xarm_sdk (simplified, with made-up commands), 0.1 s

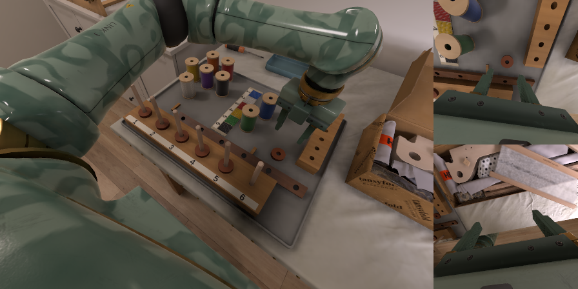R 537 -430 323, 0 0 -100, 0 -100 0, 110. L 510 47 122, 1 2 -100, -11 -99 -2, 52. Base. Head 36 57. Camera 195 41 462, 44 32 -84, 59 -80 0
right.set_servo_cartesian([537.3, -430.4, 323.0, 180.0, 0.0, 0.0])
right.set_gripper_position(850)
left.set_servo_cartesian([510.0, 47.2, 121.9, -178.8, -0.2, -6.2])
left.set_gripper_position(400)
base.move(0.0, 0.0, 0.0)
head.move(36.4, 57.2)

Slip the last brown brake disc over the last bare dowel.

right.set_servo_cartesian([537.3, -430.3, 323.0, 180.0, 0.0, 0.0])
left.set_servo_cartesian([510.1, 45.4, 91.0, -178.9, -0.3, -6.2])
